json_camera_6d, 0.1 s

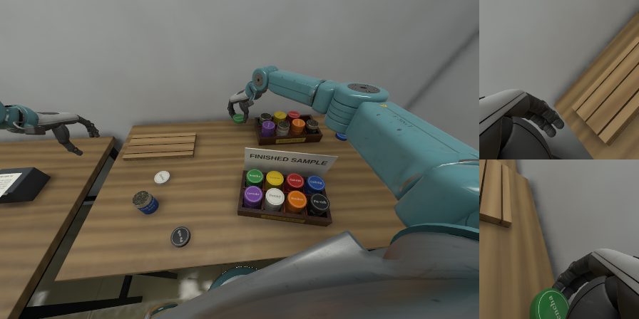R -5 -187 704, 0 62 79, -77 -50 40, 49, tips 15 14 124, 22 77 125, 4 78 125. L -500 -56 521, 0 62 78, -4 78 -62, 65, tips 15 -7 125, 22 -87 125, 4 -86 125. Base. Head -20 51. Camera 516, 0 -62 -78
{"right": {"position": [-0.005, -0.187, 0.704], "rotation": [-0.641, 0.605, -0.473, -0.767, -0.503, 0.398], "gripper": 0.049, "thumb": [0.015, 0.014, 0.124], "index": [0.022, 0.077, 0.125], "middle": [0.004, 0.078, 0.125]}, "left": {"position": [-0.500, -0.056, 0.521], "rotation": [0.999, 0.028, -0.028, -0.039, 0.781, -0.623], "gripper": 0.065, "thumb": [0.015, -0.007, 0.125], "index": [0.022, -0.087, 0.125], "middle": [0.004, -0.086, 0.125]}, "base": [0.000, 0.000, 0.000], "head": [-0.352, 0.898]}

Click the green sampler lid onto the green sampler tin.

{"right": {"position": [0.035, -0.207, 0.684], "rotation": [-0.641, 0.600, -0.480, -0.768, -0.494, 0.408], "gripper": 0.033, "thumb": [0.016, 0.025, 0.123], "index": [0.021, 0.071, 0.124], "middle": [0.005, 0.073, 0.124]}, "left": {"position": [-0.499, -0.056, 0.520], "rotation": [0.999, 0.029, -0.027, -0.039, 0.781, -0.623], "gripper": 0.065, "thumb": [0.015, -0.007, 0.125], "index": [0.022, -0.087, 0.125], "middle": [0.004, -0.086, 0.125]}, "base": [0.000, 0.000, 0.000], "head": [-0.352, 0.898]}
